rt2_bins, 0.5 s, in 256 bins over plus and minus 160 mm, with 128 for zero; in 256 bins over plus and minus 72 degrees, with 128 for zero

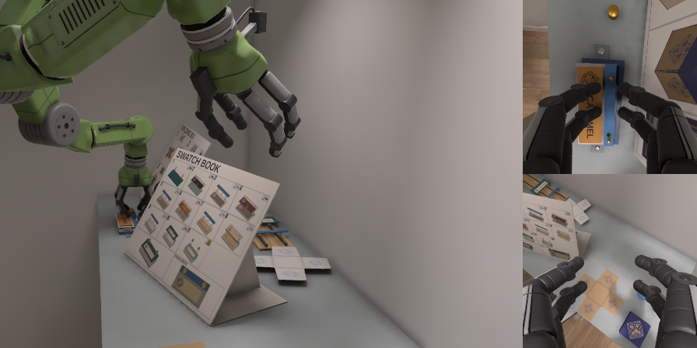R 553 -200 400, 33 52 -79, 84 -54 0, 63, tips 18 -40 147, 18 40 147, -18 40 147, -18 -40 147. L 152 524 45, -9 22 -97, 91 41 0, 21, tips 18 19 147, 18 -19 147, -18 -19 147, -18 19 147. Base. Camera 598 -859 496, -5 97 -22, 100 7 6

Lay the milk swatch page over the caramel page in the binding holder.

0 128 128 128 128 128 128 125 128 128 128 128 128 128 128 128 128 128 128 128 126 131 184 130 129 119 143 128 142 128 128 114 128 128 114 128 128 142 128 128 128 128
